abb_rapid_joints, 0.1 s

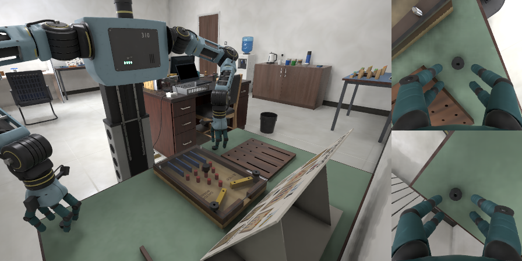R joints 71 85 -116 110 69 -50 -13, 319 -403 817, 0 0 -100, 69 73 0, 50, tips 18 -33 131, 19 33 131, -19 33 131, -19 -33 131. L joints 47 68 -90 120 53 -65 28, 317 256 817, 0 1 -100, -84 55 0, 50, tips 19 33 131, 19 -33 131, -19 -33 131, -19 33 131. Torso joints 781. Base. Camera 859 -374 1256, -68 61 -41, 67 74 -2
T_ROB_R: MoveAbsJ [71.4,84.6,-115.8,110.4,69.1,-49.8,-12.8], vmax, fine, tool0;
T_ROB_R: g_MoveTo 50.1;
T_ROB_R: Set_thumb [18.2,-33.4,130.6];
T_ROB_R: Set_index [18.6,32.9,131.0];
T_ROB_R: Set_middle [-18.6,33.0,131.4];
T_ROB_R: Set_ring [-18.6,-32.5,130.7];
T_ROB_L: MoveAbsJ [46.6,67.8,-90.1,120.4,52.5,-65.4,28.1], vmax, fine, tool0;
T_ROB_L: g_MoveTo 50.1;
T_ROB_L: Set_thumb [18.9,33.1,130.7];
T_ROB_L: Set_index [18.6,-33.2,131.0];
T_ROB_L: Set_middle [-18.6,-32.6,131.0];
T_ROB_L: Set_ring [-18.6,32.8,130.8];
Set_torso [781.5];
Set_base [0.0,0.0,0.0];

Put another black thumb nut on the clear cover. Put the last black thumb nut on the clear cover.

T_ROB_R: MoveAbsJ [71.2,84.5,-115.9,110.1,69.1,-49.5,-12.9], vmax, fine, tool0;
T_ROB_R: g_MoveTo 43.3;
T_ROB_R: Set_thumb [18.2,-27.4,130.6];
T_ROB_R: Set_index [18.6,26.9,131.0];
T_ROB_R: Set_middle [-18.6,27.0,130.4];
T_ROB_R: Set_ring [-18.6,-26.5,130.7];
T_ROB_L: MoveAbsJ [46.5,67.8,-90.2,120.3,52.3,-65.2,28.2], vmax, fine, tool0;
T_ROB_L: g_MoveTo 43.2;
T_ROB_L: Set_thumb [18.9,27.1,130.7];
T_ROB_L: Set_index [18.6,-27.2,131.0];
T_ROB_L: Set_middle [-18.6,-26.7,131.0];
T_ROB_L: Set_ring [-18.6,26.8,130.9];
Set_base [-0.1,0.0,0.0];
